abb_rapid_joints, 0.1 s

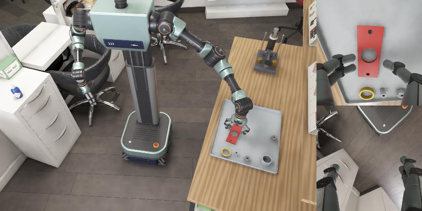R joints -49 31 119 22 -68 -34, 158 -338 817, 0 0 -100, 64 77 0, 126, tips 0 -75 146, 12 74 147, -12 74 147. L joints 0 58 56 -117 72 41, 344 679 882, 0 -1 -100, 33 94 0, 54, tips 0 37 136, 12 -34 134, -12 -34 134. Torso joints 850. Base. Camera 1226 455 2129, -62 -16 -77, -18 98 -6
T_ROB_R: MoveAbsJ [-48.7,31.5,119.3,21.8,-67.7,-34.0], vmax, fine, tool0;
T_ROB_R: g_MoveTo 126.1;
T_ROB_R: Set_thumb [0.0,-74.9,145.6];
T_ROB_R: Set_index [11.5,73.7,146.7];
T_ROB_R: Set_middle [-11.5,73.7,146.7];
T_ROB_L: MoveAbsJ [-0.2,57.5,55.7,-117.3,72.2,40.7], vmax, fine, tool0;
T_ROB_L: g_MoveTo 53.7;
T_ROB_L: Set_thumb [0.0,36.6,136.5];
T_ROB_L: Set_index [11.5,-34.2,134.1];
T_ROB_L: Set_middle [-11.5,-34.2,134.4];
Set_torso [849.7];
Set_base [0.0,0.0,0.0];

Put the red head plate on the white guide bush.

T_ROB_R: Set_index [11.5,73.6,146.8];
T_ROB_R: Set_middle [-11.5,73.6,146.8];
T_ROB_L: MoveAbsJ [-0.5,57.6,56.1,-117.3,72.2,41.2], vmax, fine, tool0;
T_ROB_L: g_MoveTo 53.4;
T_ROB_L: Set_thumb [0.0,35.8,133.8];
T_ROB_L: Set_index [11.5,-35.5,134.1];
T_ROB_L: Set_middle [-11.5,-35.5,134.4];
Set_base [-0.1,0.0,0.0];
